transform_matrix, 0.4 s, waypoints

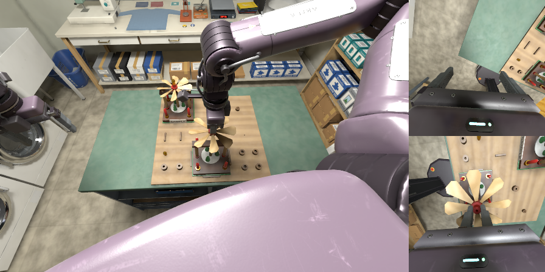R 396 -177 273, 0 0 -100, 94 -35 0, 17. L 532 294 322, 0 0 -100, 0 -100 0, 110. Base. Head -23 59. Camera 119 -26 733, 48 -21 -85, -39 -92 0
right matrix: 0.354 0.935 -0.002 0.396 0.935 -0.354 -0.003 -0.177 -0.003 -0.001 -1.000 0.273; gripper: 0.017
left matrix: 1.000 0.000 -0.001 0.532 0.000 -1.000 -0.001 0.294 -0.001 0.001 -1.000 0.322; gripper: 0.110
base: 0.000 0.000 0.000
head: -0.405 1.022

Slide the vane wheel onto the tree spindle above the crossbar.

right matrix: 0.354 0.935 -0.004 0.395 0.935 -0.354 0.000 -0.176 -0.001 -0.003 -1.000 0.262; gripper: 0.007
left matrix: 1.000 0.000 -0.001 0.532 0.000 -1.000 -0.001 0.293 -0.001 0.001 -1.000 0.323
head: -0.402 1.022
